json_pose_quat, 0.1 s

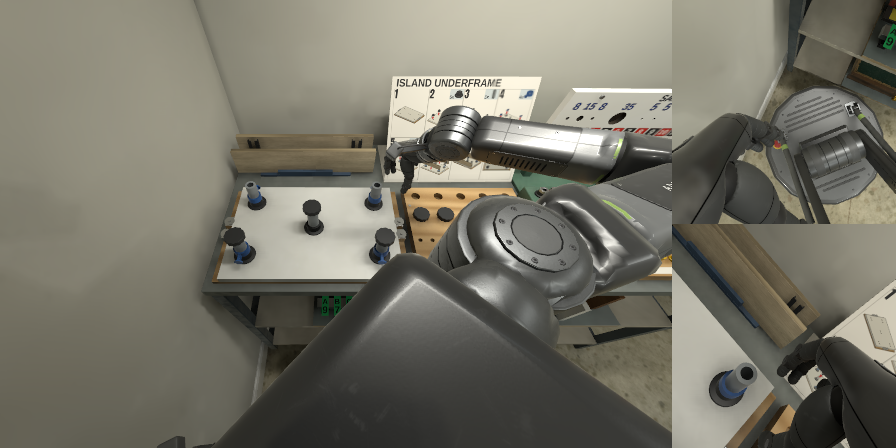R 256 -506 956, -1 1 -100, 88 -47 -2, 60, tips 15 9 124, 24 84 126, 6 84 125, -10 40 66, -22 39 60. L 100 145 789, -61 -36 -71, -75 -2 66, 96, tips 15 12 123, 21 -106 124, 4 -106 125, -13 -107 122, -28 -104 102. Base. Head -46 54. Camera 44 -55 1418, 40 -42 -81, -72 -69 1
{"right": {"position": [0.256, -0.506, 0.956], "rotation": [0.009, -0.858, -0.514, 0.001], "gripper": 0.060, "thumb": [0.015, 0.009, 0.124], "index": [0.024, 0.084, 0.126], "middle": [0.006, 0.084, 0.125], "ring": [-0.010, 0.040, 0.066], "little": [-0.022, 0.039, 0.060]}, "left": {"position": [0.100, 0.145, 0.789], "rotation": [0.359, 0.704, -0.599, -0.126], "gripper": 0.096, "thumb": [0.015, 0.012, 0.123], "index": [0.021, -0.106, 0.124], "middle": [0.004, -0.106, 0.125], "ring": [-0.013, -0.107, 0.122], "little": [-0.028, -0.104, 0.102]}, "base": [0.000, 0.000, 0.000], "head": [-0.803, 0.942]}

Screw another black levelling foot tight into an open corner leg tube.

{"right": {"position": [0.209, -0.543, 0.945], "rotation": [0.004, -0.794, -0.608, 0.000], "thumb": [0.015, 0.010, 0.124], "ring": [-0.010, 0.040, 0.065], "little": [-0.021, 0.039, 0.060]}, "left": {"rotation": [0.360, 0.704, -0.600, -0.125]}, "head": [-0.801, 0.939]}
